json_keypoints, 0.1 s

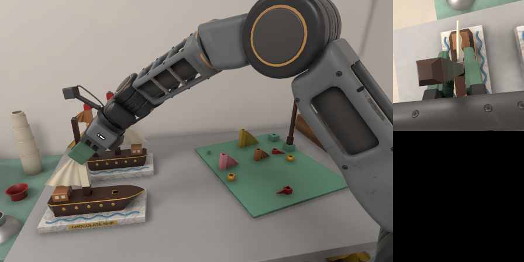R 453 480 951, 3 73 -68, 100 -4 0, 17. Base. Camera -105 317 1240, 89 -17 -41, -19 -98 0
{"arm": {"points": [449.5, 391.9, 1032.6, 434.8, 480.4, 950.8, 471.7, 478.8, 950.8]}, "base": [0.0, 0.0, 0.000]}

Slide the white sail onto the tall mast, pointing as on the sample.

{"arm": {"points": [449.8, 392.0, 1032.0, 428.2, 480.7, 950.0, 478.8, 478.5, 950.0]}, "base": [0.1, 0.0, 0.000]}
